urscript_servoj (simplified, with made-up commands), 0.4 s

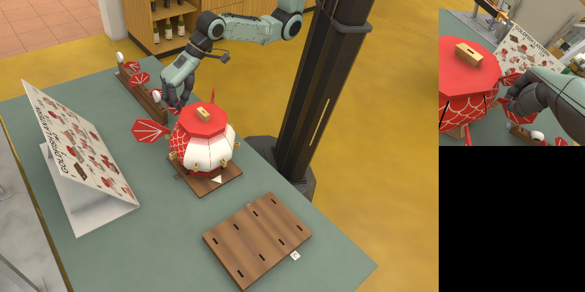R joints -29 -4 112 1 -69 0, 484 253 938, 2 3 -100, 87 49 4, 0, tips 19 48 149, 31 65 150, 8 66 150, -14 51 67. Torso joints 787. Base. Camera 489 1043 1584, -13 -67 -73, -99 12 6
servoj([-0.5096, -0.0711, 1.9583, 0.0154, -1.2055, 0.0006])
rq_move(255)
set_thumb([0.019, 0.048, 0.149])
set_index([0.031, 0.065, 0.150])
set_middle([0.008, 0.066, 0.150])
set_ring([-0.014, 0.051, 0.067])
set_torso([0.787])
set_base([0.000, 0.000, 0.0000])

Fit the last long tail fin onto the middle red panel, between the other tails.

servoj([-0.5103, -0.0754, 1.9369, 0.0147, -1.1789, 0.0007])
set_thumb([0.020, 0.063, 0.143])
set_index([0.029, 0.058, 0.147])
set_middle([0.007, 0.058, 0.147])
